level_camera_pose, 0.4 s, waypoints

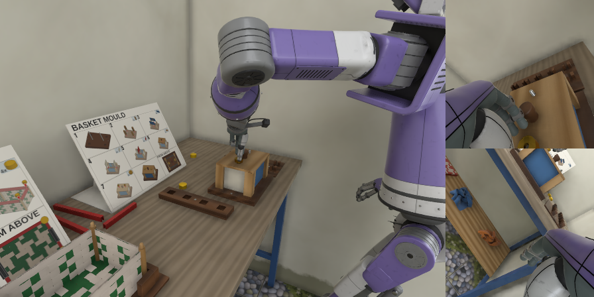R 603 534 876, -6 93 35, -96 -15 25, 96, tips 15 -12 123, 21 106 124, 4 106 125, -13 107 122. L 73 350 863, 0 100 10, -6 10 -99, 33, tips 15 -23 124, 24 -71 125, 6 -70 126, -10 -40 66. Base. Camera 1303, 1 36 93, 100 -4 0
R651634469494593535404485525096t500500500i500500500m500500500r500500500 L518587466500600510494510401033t500500500i500500500m500500500r500500500 B500500500

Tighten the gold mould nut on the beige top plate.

L518588466496599509540510409033
